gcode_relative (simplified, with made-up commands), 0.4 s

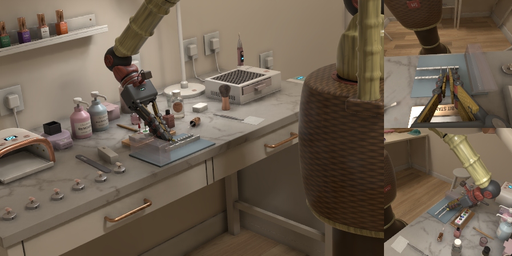R 614 68 36, -66 16 -74, 24 97 0, 7. Camera -446 1439 676, 54 -77 -34, -83 -55 -7

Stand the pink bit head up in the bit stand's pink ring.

G91 G1 X-1.3 Y-0.3 Z18.0 A-1.7 B-6.9 C0.1 S7.1
